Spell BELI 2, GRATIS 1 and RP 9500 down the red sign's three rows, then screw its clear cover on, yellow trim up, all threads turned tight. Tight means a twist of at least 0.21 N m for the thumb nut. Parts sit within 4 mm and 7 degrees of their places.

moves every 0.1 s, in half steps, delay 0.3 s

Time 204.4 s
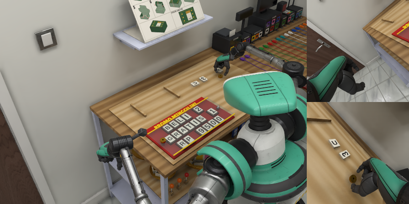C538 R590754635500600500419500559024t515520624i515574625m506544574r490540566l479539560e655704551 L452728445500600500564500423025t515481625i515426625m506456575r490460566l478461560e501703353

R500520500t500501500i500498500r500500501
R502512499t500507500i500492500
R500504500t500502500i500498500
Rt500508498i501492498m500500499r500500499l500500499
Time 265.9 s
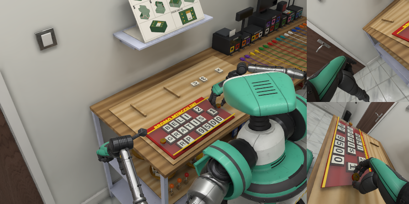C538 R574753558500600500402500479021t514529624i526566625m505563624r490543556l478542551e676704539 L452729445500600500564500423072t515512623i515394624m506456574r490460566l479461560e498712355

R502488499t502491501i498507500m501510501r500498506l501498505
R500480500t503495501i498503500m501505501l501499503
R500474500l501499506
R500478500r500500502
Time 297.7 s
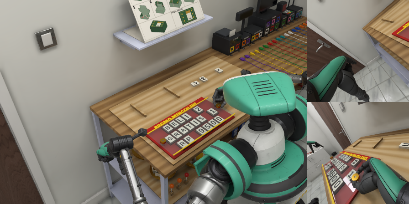C538 R574754558466547418408500538010t515529624i516565625m506544567r490540559l479539553e676708540 L452729446500600500564500423072t515512623i515394624m506456574r490460566l479461560e498712355

R505500496500526500500t504533486i506468485l500501499
R505500496500526500500t503525490i505474489m500501499
R504500498500520500500t502517495i503482494m500501498r499501499l500501499
R502498499500512500500t502520493i501477491m500501499l500501499
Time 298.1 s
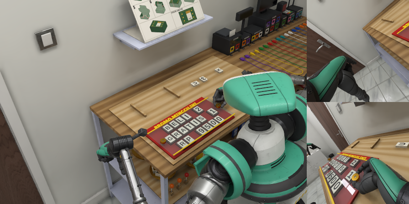C538 R574754558458547423412500548010t515530624i515565625m506544563r490541557l479540552e681709535 L452729445500600500564500423072t515512623i515394624m506456574r490460566l479461560e498712355

Rt503528489i495479490r499501499l500501500
Rt506531486i501472485r500501500
Rt508535483i504468482
R503514507t509536482i505467481
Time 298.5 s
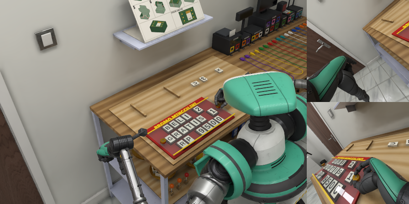C538 R574753557448547429419499559006t513531623i519560624m506545562r490542556l478542550e685710531 L452729445500600500564500423072t515512623i515394624m506456574r490460566l479461560e498712355

Rt508535483i504469482
R503512507t505527489i502476488
R503506507t501509498i500491497
R503498505t499499500i499500500
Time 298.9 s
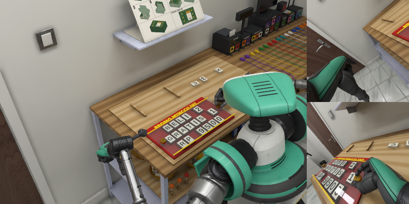C538 R574752557448547429419499559006t512532623i518559624m506545562r490543556l478542551e685710530 L452729445500600500564500423072t515512623i515394624m506456574r490460566l479461560e498712355

R501492506t499498500i499501500
R503492505t500498500i499502500
R502488504t500498500i499503500
R501486502t501493500i499507500m500499502r500499501l500499501
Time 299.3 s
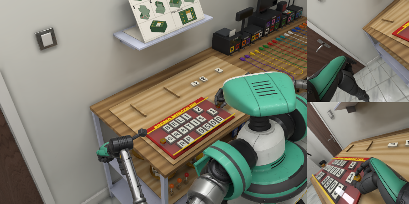C538 R574752557448547429419500559008t512530624i519560624m506545562r490543556l478542551e685710530 L452729445500600500564500423072t515512623i515394624m506456574r490460566l479461560e498712355

R500484500502498499500t502489500i499513501m500498506r500500503
R499484498504494498500t502490501i498512501m500498507r500498506l501498505
R497482499508486494500t502494501m500499507r500499504l501499503
R496480500515478491500i498503500m500500506r500497504l501499506
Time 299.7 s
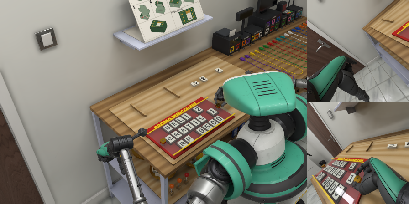C538 R574750558448547429419500559015t512525624i518565624m506545563r490543557l478541551e686710530 L452729446500600500564500423072t515512623i515394624m506456574r490460566l479461560e498712355

R494482501523468487500r500498504
R493486499529460486500m500500503l500499504
R494490496533454487500i500501500l500500502
R493492494539450489500r500501501
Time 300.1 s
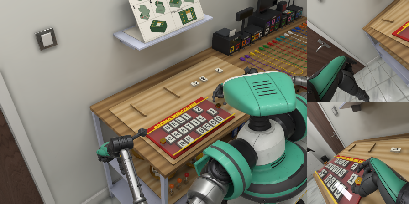C538 R574747558457554428414500551027t514517625i516575625m506543571r490541561l478540555e684709532 L452729445500600500564500423072t515512623i515394624m506456574r490460566l479461560e498712355

R493494494543446493500r500501501
R495496494544446495500
R497496493544446499500
R497496493544446504500e475480514
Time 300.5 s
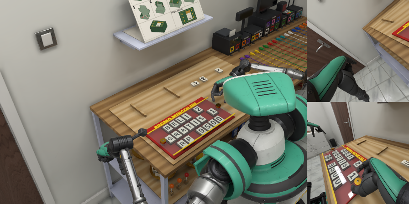C538 R574745557490577437401499515027t514517625i515576625m506543574r490540565l478539559e673704542 L452729446500600500564500423072t515512623i515394624m506456574r490460566l479461560e498712355

R498496492542446509500
R500496491540448514500
R501502493536452516500
R502500495529458515500
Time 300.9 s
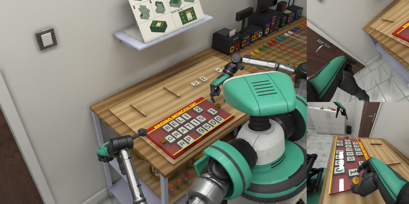C538 R574745557509593465403500474028t514517625i515576625m506543574r490540566l478539559e667701545 L452728446500600500564500423072t515512623i515394624m506456574r490460566l479461560e499711355

R502500495522466514500
R503504496517474512500
R503504496511484508500
R501502497507490506500
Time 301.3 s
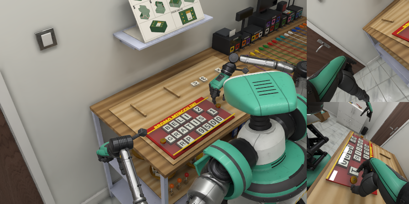C538 R574745557506599492418500443028t514517625i515576625m506543574r490540566l478539559e667701545 L452729446500600500564500423072t515512623i515394624m506456574r490460566l479461560e499712355

R500502500
R500502500
R500502500500500500500
hold
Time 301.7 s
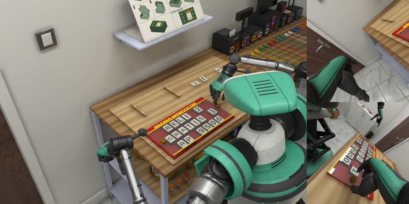C538 R574746557500600500425500434028t514517625i515576625m506543574r490540566l478539559e668701545 L452729445500600500564500423072t515512623i515394624m506456574r490460566l479461560e499712355

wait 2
Rt501499500i500502501m500500501
Rt500493501i501509502m499501512r500499505l501499501
Rt500483501i503517501m498511532r499501525l502497513
Rt500475499i505524499m498540547r497526550l499509538
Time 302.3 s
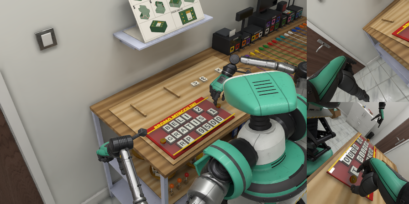C538 R574747557500600500425500434028t515517625i515577625m506543574r490540566l478539559e668701545 L452729445500600500564500423072t515512623i515394624m506456574r490460566l479461560e499712355

Rt501477497i505518498m498560538r497554550l493541547
Ri503512497m499552519r498564530l491565529
Rm500526502r500538509l494556506
Rm500510500r501517499l499528495
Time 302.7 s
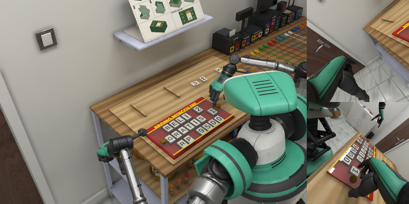C538 R574747557500600500425500434069t515498625i519598626m504564616r489549605l480539586e668701545 L452729445500600500564500423072t515512623i515394624m506456574r490460566l479461560e499712355

Rm500504500r500508498l501509496
Rl500503498
hold
hold
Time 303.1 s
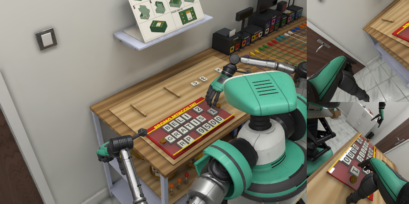C538 R574747557500600500425500434096t516488623i521601626m504606626r488602622l472602604e668701545 L452729445500600500564500423072t515512623i515394624m506456574r490460566l479461560e499712355

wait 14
R500500500t499506502i500501500m500498500r500497500l500497501
R500502500t499513502i500496500m500493500r500492500l500493503
R500504500500498500500t500517502i500491500m500488500r500487500l500489505
R500506500t500513500i500490500m500489500r500487500l500488503
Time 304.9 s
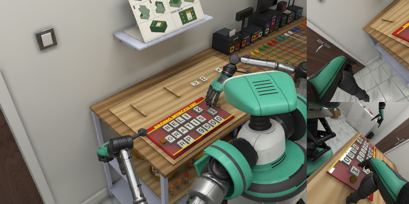C538 R574747557500600500425500434096t516488623i521601626m504606626r487607621l472601604e668701545 L452729445500600500564500423072t515512623i515394624m506456574r490460566l479461560e499712355

R500506500t500509500i501491500m500488500r500487500l500487501
R500506500t500510500i501490500m500488500r500487500l500489500
R500506500t500513500i500490500m500488500r500487500l500491499
R500506500i500491500m500488500r500488500l500497500
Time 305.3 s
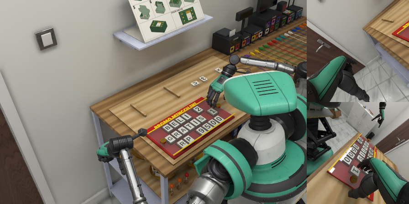C538 R574748557500600500426500433073t515505625i521592626m504594625r487593621l473586610e667702545 L452729445500600500564500423072t515512623i515394624m506456574r490460566l479461560e499712355

R500506500t500509500i500490500m500488500r500495500l500497500
R500504500t500502499i500497499m500498499r500497500l500502500
R499504498t501517496i500490498m500495498r500496500l500499500
R499506498t500502500i500496500m500497500
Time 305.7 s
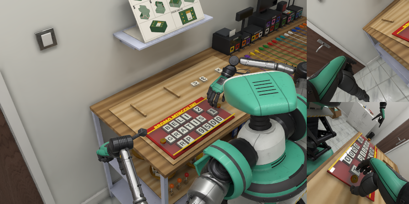C538 R574749557500600500426500433048t515517625i521580626m504580626r487577621l473576609e667702545 L452729445500600500564500423072t515512623i515394624m506456574r490460566l479461560e499712355

R502506499t501510498i500493499m500496500
R502506499t499494502i500501501m500500501
R500506500i500501500m500499500
R500506500
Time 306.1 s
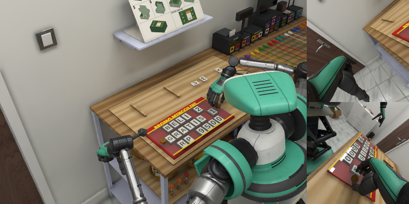C538 R574750557500600500426500433030t516528623i521572625m504574624r487573621l473576609e667702545 L452729445500600500564500423072t515512623i515394624m506456574r490460566l479461560e499712355

R500506500t500497500
R500506500
R500506500
R500506500
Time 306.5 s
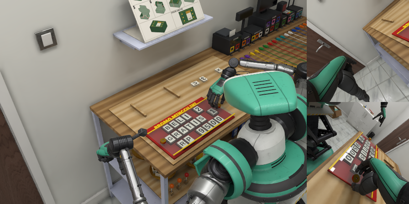C538 R574752557500600500426500433035t515522625i521572625m504572625r487572621l473575609e667703545 L452729445500600500564500423072t515512623i515394624m506456574r490460566l479461560e499712355

hold
hold
hold
R502500499
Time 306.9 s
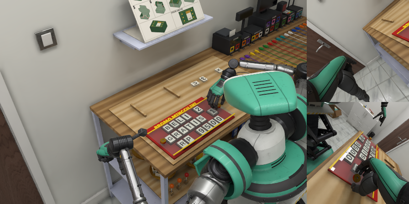C538 R574753557500600500426500433036t515521624i521572625m504572625r487572621l473575609e667703545 L452729445500600500564500423072t515512623i515394624m506456574r490460566l479461560e499712355

Rt500503500i500498500m500498500r500498500l500498500
R502500499t500508500i500492500m500492500r500492500l500492500
Rt500511500i500489500m500489500r500489500l500489500
Rt501510498i500495499m500498499r500495500l500494500
Rt502522493i499490497m501495498r500497500l500497500
Rt504536483i499483493m501492496
Rt503529488i499485495
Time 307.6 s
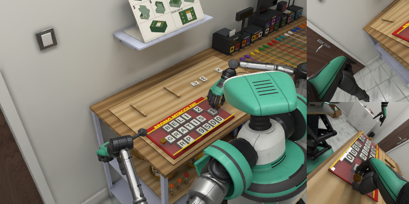C538 R574753557500600500426500433022t515528625i521565626m504566626r487564621l473567609e668703545 L452729445500600500564500423072t515512623i515394624m506456574r490460566l479461560e499712355

Rt503526489i499486495
Rt503528487i499484494m500490496
Rt503532484i499482493m501489495
Rt503534483i499481493m501488495
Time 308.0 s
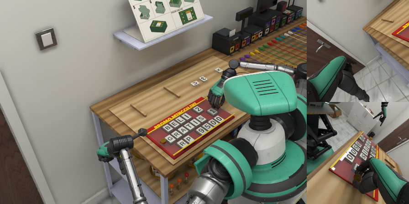C538 R575753557500600500426500433019t516532623i521565625m504567625r487563621l472565609e668703545 L452729446500600500564500423072t515512623i515394624m506456574r490460566l479461560e499712355

Rt503535482i498479492m501485495r500499500l500498500
R498498501500508500500t500532484i498481493m501484495r500497500l500497500
R496498502500518500500t497530485m501484494
R495498504501534502500
R495500504501546502500t496528486i500484494
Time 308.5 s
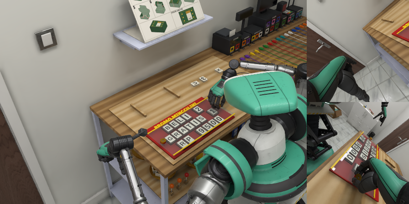C538 R575753556500600499424500435012t521537622i521561624m503567625r487562621l472564609e668703545 L452729445500600500564500423072t515512623i515394624m506456574r490460566l479461560e499712355

R496500506500544500500t496527487i500486494m502485494
R494500507502534499500t497525488i499488495
R494500507502520499500t498524489i498491496
Rt498524490i498493498
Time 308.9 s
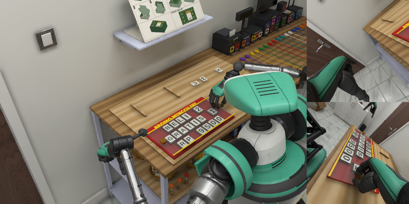C538 R575753556500600499410500457012t517536622i522558623m503568625r487560621l472562609e674704541 L453728445500600500564500423072t515512623i515394624m506456574r490460566l479461560e499712355

Rt499524490m501485494
Rt499524490
Rt500523490i499493497
R496500511501502502500t499522491i499494498m501485495
hold
Rt499517494i499495498m500489496
R496500511503494501500t500506498i500498499m500496498
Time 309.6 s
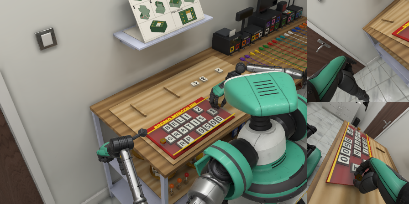C538 R575753555501600499407500464013t515535623i521558624m504568625r487560621l472562609e675705540 L452729445500600500564500423072t515512623i515394624m506456574r490460566l479461560e499712355

R496500511503486501500t500499500i500500499m499500500r500501500l500501500
R496500511500484500500t500499500i500501500m500501500r500502500l500502500
R495500509500484500500t499498500i499501500m500502500r500503500l500503500
R497500508501490502500t499498500i499502500m500503500r500503500l500503500
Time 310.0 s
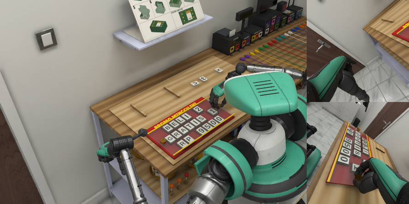C538 R575753555500600500408500461015t516534623i522559624m504568625r487560621l472562609e674704540 L452729445500600500564500423072t515512623i515394624m506456574r490460566l479461560e499712355

R496500506503494501500t499493500i499507500m500506500r500507500l500507500
Rt499487501i499514501m500511500r500511500l500511500
R496500506500500500500t499493501i499510501m500505500r500506500l500506500
R499496503t500492501i500510501m500506500r500508500l500507500
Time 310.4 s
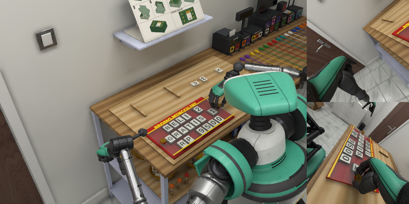C538 R575753556500600499412500453019t516531623i522561624m504570625r487563621l472565609e673704542 L452729445500600500564500423072t515512623i515394624m506456574r490460566l479461560e499712355

R502488499i500504500
R502476499t500497500i500502500m500501500
R500468500m500498500
R500474500m500496500e498488501
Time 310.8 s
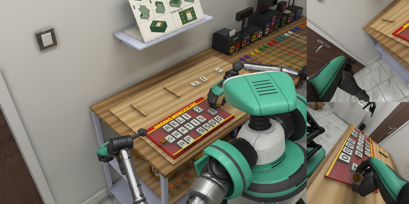C538 R574753557500600500412500452041t515520624i521575625m504579625r487573622l472575610e672704542 L452729446500600500564500423072t515512623i515394624m506456574r490460566l479461560e499712355

R499484498m500496500 Le498504501
R500492500e501496502
hold
hold
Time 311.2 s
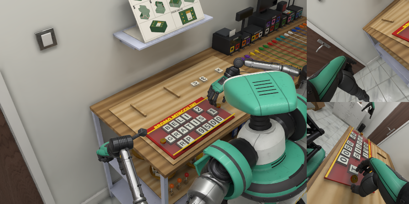C538 R574747557500600500412500452043t515519624i521575625m504577625r487576621l472577609e672703542 L452729446500600500564500423072t515512623i515394624m506456574r490460566l479461560e499711355

hold
hold
Rt500496501i500504502m500502501r500499500
Rt500487501i501512502m501510501r500488496l501494499
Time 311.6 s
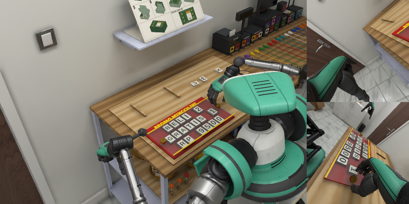C538 R574747557500600500412500452042t515519624i521575625m504575625r487576621l472577609e672702542 L452729445500600500564500423072t515512623i515394624m506456574r490460566l479461560e498712355

Rt500477501i502522501m501521502r502468475l504477491
Rt500474499i502523499m502526500r503465455l507462470
Rt500481497m502522499r503479456l506469456
Ri501509497m501512498r502494472l502485462
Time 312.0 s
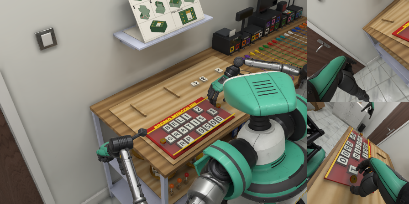C538 R574747557500600500412500452065t515507626i522588627m505585627r487561615l474569608e672702542 L452729446500600500564500423072t515512623i515394624m506456574r490460566l479461560e498712355

Rr500500490l500498481
Rr500500494l501500494
Rr500501495l501501497
hold
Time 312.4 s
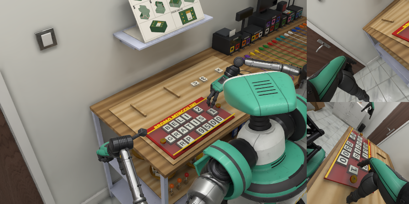C538 R574747557500600500412500452096t515488623i523602626m506606625r491540571l478538563e672702542 L452729445500600500564500423072t515512623i515394624m506456574r490460566l479461560e498712355

R499496498t500510502i501498500m500495500l500501498
R495492494500498500500t500515502i501492500m500490500
R486488489500492500500t500516501i500492499m500488500
R473486480500486500500t500512500m500488500
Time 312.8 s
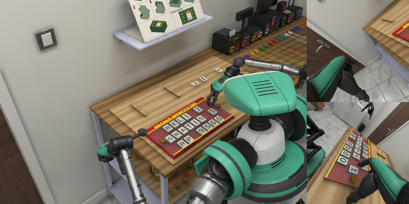C538 R574747557500600500412500452096t515488623i523602626m506606625r491540566l479539560e672702542 L452729445500600500564500423072t515512623i515394624m506456574r490460566l479461560e498712355

R458488467500480500500t500510500i500493499m500488500
R443492454500474500500t500512500i500489500m500488500
R432494444500466500500t500513500i500487500m500488500e429478533
R420496433500460500500i500488500m500488500e408472534
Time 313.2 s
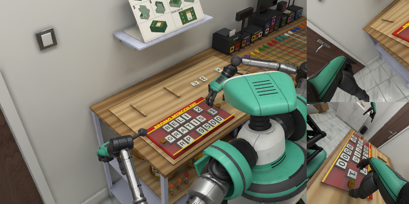C538 R569744552500600500417500444069t515507624i523591625m506590625r491540566l479539560e667700545 L452729445500600500564500423072t515512623i515394624m506456574r490460566l479461560e498712355

R412498429500458500500t500502500i500495500m500495500e395476531
R408500426500456500500t500502500i500495500m500495500e386484525
R410500425501456502500t500504499m500497499e377490516
R410498425501456502500t500499500i500499500m500499500e376494505
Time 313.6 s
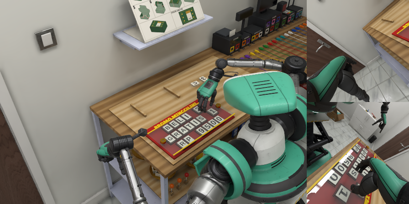C538 R552744539501600500436500423043t515519625i523577625m506576625r491540566l479539560e648695552 L452729445500600500564500423072t515512623i515394624m506456574r490460566l479461560e498712355

R410500425501456502500t500504500i500498500m500498500e373496493
R410500425501456502500t500499500i500499500m500500501e372498480
R412498424500458500500e372500467
R412500424500458500500e370506453
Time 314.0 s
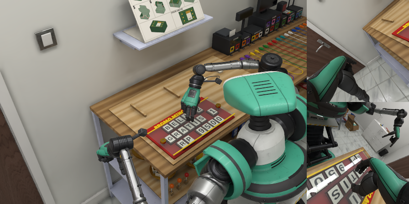C538 R533744523500600500465500406040t515520624i523575625m506575625r491540566l479539560e621694554 L452729446500600500564500423072t515512623i515394624m506456574r490460566l479461560e498712355

R413500428501458502500e375512441
R423504434501462502500e390512434
R437508446500468500500e407512433
R449510457501474502500
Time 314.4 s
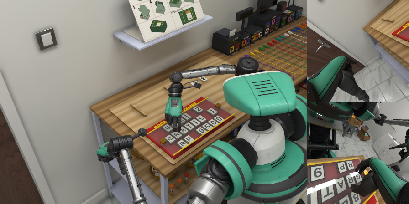C538 R513744507500600500496500400039t515520624i523574625m506574626r491540566l479539560e593695544 L452729445500600500564500423072t515512623i515394624m506456574r490460566l479461560e498712355

R464516470501482502500
R479516483501490502500e472522473
R490510493e489520490
R499506498
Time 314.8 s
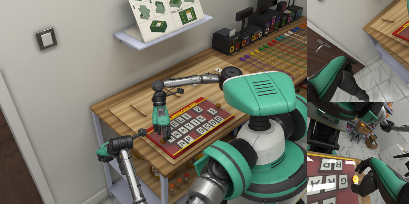C538 R502746497501600500516500401039t515520624i523574625m506574626r491540566l479539560e576698531 L452729445500600500564500423072t515512623i515394624m506456574r490460566l479461560e498712355

R500502500500500500500
hold
hold
hold
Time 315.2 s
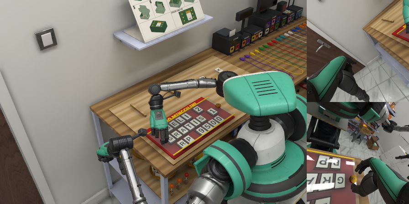C538 R501748497500600500518500402039t515520624i523574625m506574626r491540566l479539560e575701530 L452729446500600500564500423072t515512623i515394624m506456574r490460566l479461560e498712355

hold
R500504500500508500500m500499499
R500508500500514500500
R503514501500516500500m500499500
R503518501500518500500t500502500i500498500m500498500
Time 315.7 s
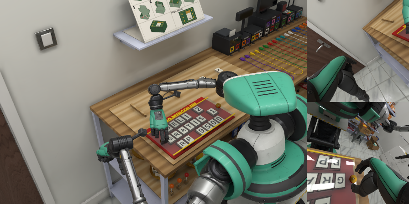C538 R501748496500600500518500402039t515520624i523574625m506574626r491540566l479539560e575701530 L452729445500600500564500423072t515512623i515394624m506456574r490460566l479461560e498712355

R500518500500518500500t500504500m500499500
R500516500500516500500t501512498i500494499m500495498r499500498l500500498
R500512500500510500500t500502500i500499500m500499500r499500500l500500499
R500510500t501508498i500495499m500495499r500500499l500500499
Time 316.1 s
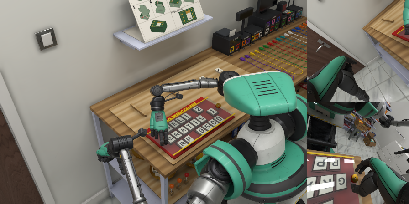C538 R501751496500600500507500400038t515520624i523573625m506573625r491540566l479539560e577702533 L452729445500600500564500423072t515512623i515394624m506456574r490460566l479461560e498712355

R500506500t499495501i500502500m500502501r500500501l500500501
R500508500t500495501i500502501r500500501
R500508500500500500500t499493502i500503501
Rt499493502
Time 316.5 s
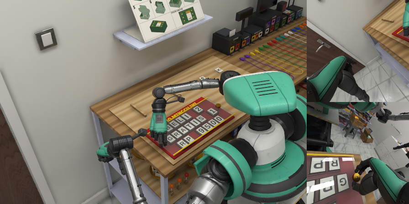C538 R501754496500600500499500400027t516527623i523569625m506569624r490540565l479539559e579703535 L452729445500600500564500423072t515512623i515394624m506456574r490460566l479461560e498712355

Rt499493501i501505501
Rt499492501
hold
Rt499492501
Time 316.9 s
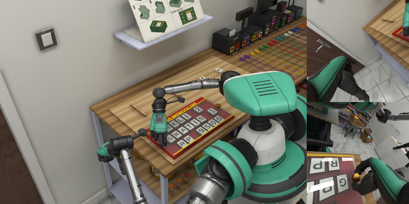C538 R501753496500600500498500400031t515525624i524570625m506572625r490540566l479539559e579703535 L452729445500600500564500423072t515512623i515394624m506456574r490460566l479461560e498712355

Ri500504501
R502504504
R502498504
R500498504
R501498502t500501500
Rt501504499
